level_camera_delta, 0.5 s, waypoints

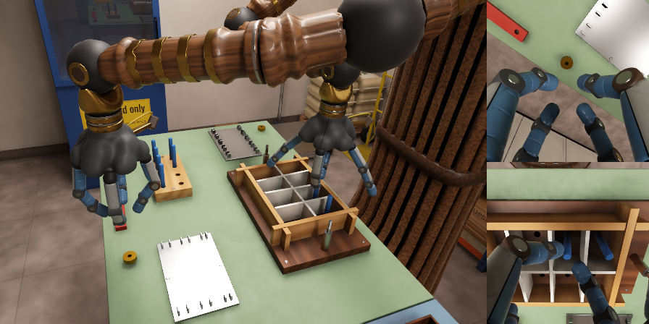R 215 509 743, 0 100 0, -41 0 -91, 22, tips 0 -21 178, 129 0 170, 0 21 179, -130 0 170. L -221 468 554, 1 100 0, 97 -1 23, 41, tips 0 30 179, 31 0 179, 0 -30 179, -31 0 179. Base. Camera 1475, 3 53 84, 100 -5 0

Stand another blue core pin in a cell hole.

R468459505500500500502t500500499i517500487m500501500r484500488 L500500500500500500499i500500500m500500500r501500500 B500500500
